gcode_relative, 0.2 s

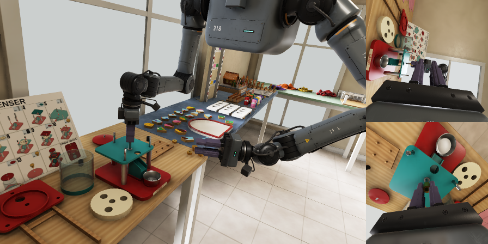R 391 -167 168, 0 -1 -100, 50 87 -1, 17. L 327 113 238, 70 -71 0, 0 0 100, 20. Base. Camera 844 502 550, -69 -63 -35, -70 70 12

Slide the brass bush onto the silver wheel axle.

T1 G91 G1 X0.0 Y-0.1 Z-3.5 A0.0 B0.0 C0.0 S8.4
